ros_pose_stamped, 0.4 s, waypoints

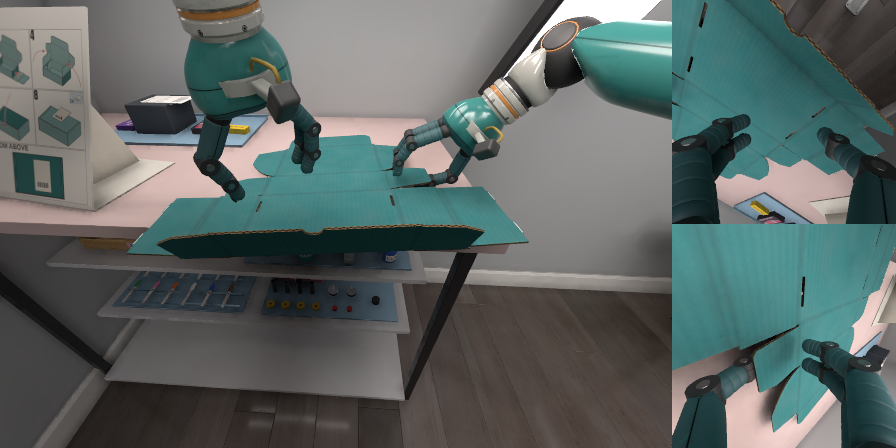R 606 -132 837, 18 62 -77, -2 78 62, 39, tips 0 -28 145, 12 28 146, -12 27 146. L 482 81 901, 26 -3 -97, -57 80 -18, 73, tips 0 46 145, 12 -45 147, -12 -45 146. Base. Head 0 38. Camera 194 0 1047, 79 0 -62, 0 -100 0
right_pose: {position: {x: 0.6056, y: -0.1325, z: 0.8365}, orientation: {x: 0.020, y: 0.940, z: 0.329, w: 0.088}}
right_gripper: {position: 0.0388}
right_thumb: {thumb_x: 0.0000, thumb_y: -0.0285, thumb_z: 0.1455}
right_index: {index_x: 0.0115, index_y: 0.0277, index_z: 0.1465}
right_middle: {middle_x: -0.0115, middle_y: 0.0272, middle_z: 0.1462}
left_pose: {position: {x: 0.4821, y: 0.0805, z: 0.9014}, orientation: {x: -0.309, y: 0.942, z: -0.053, w: 0.121}}
left_gripper: {position: 0.0733}
left_thumb: {thumb_x: 0.0000, thumb_y: 0.0458, thumb_z: 0.1455}
left_index: {index_x: 0.0115, index_y: -0.0445, index_z: 0.1466}
left_middle: {middle_x: -0.0115, middle_y: -0.0446, middle_z: 0.1463}
base: {forward: 0.0000, left: 0.0000, turn_left: 0.000}
head: {pan: 0.000, tilt: 0.664}

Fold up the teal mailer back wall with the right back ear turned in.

right_pose: {position: {x: 0.6052, y: -0.1324, z: 0.8360}, orientation: {x: 0.020, y: 0.940, z: 0.329, w: 0.088}}
right_gripper: {position: 0.0392}
right_thumb: {thumb_x: 0.0000, thumb_y: -0.0291, thumb_z: 0.1453}
right_index: {index_x: 0.0115, index_y: 0.0273, index_z: 0.1464}
right_middle: {middle_x: -0.0115, middle_y: 0.0268, middle_z: 0.1462}
left_pose: {position: {x: 0.5288, y: 0.0667, z: 0.8944}, orientation: {x: -0.051, y: 0.992, z: -0.018, w: 0.112}}
left_gripper: {position: 0.0731}
left_thumb: {thumb_x: 0.0000, thumb_y: 0.0460, thumb_z: 0.1452}
left_index: {index_x: 0.0115, index_y: -0.0450, index_z: 0.1466}
left_middle: {middle_x: -0.0115, middle_y: -0.0452, middle_z: 0.1462}
base: {forward: 0.0007, left: -0.0001, turn_left: 0.000}
head: {pan: 0.002, tilt: 0.658}
